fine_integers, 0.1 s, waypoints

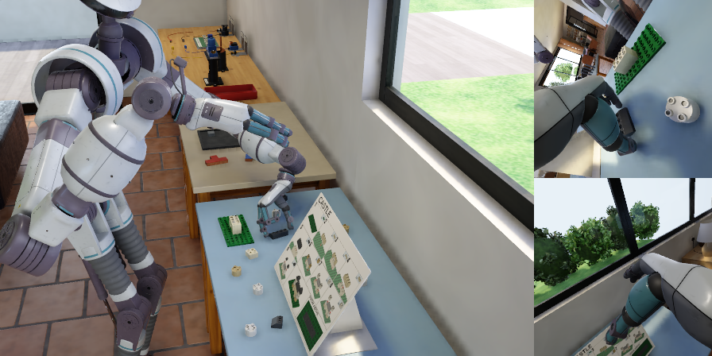R 574 -440 629, 48 63 -61, 85 -52 14, 119, tips 21 -14 152, 30 130 154, 6 130 155. L 545 111 23, 31 -41 -86, 79 61 0, 54, tips 22 -6 154, 21 -107 155, 9 -54 93. Base. Camera 771 -1630 1135, -13 88 -46, 99 15 0
57444,-43990,62940,-21872,-13290,-11825,11900,2129,-1358,15191,2995,12957,15361,574,13025,15452,54477,11133,2331,11698,23658,-3237,5395,2170,-642,15365,2114,-10710,15460,857,-5443,9293,0,0,0

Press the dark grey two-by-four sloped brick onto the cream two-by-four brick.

57344,-43925,62956,-21824,-13278,-11840,11900,2125,-1353,15192,2996,12954,15362,572,13023,15453,54481,11159,2085,11744,23612,-3199,3647,2151,-1840,15367,2213,-9350,15459,860,-5448,9135,-58,-4,2
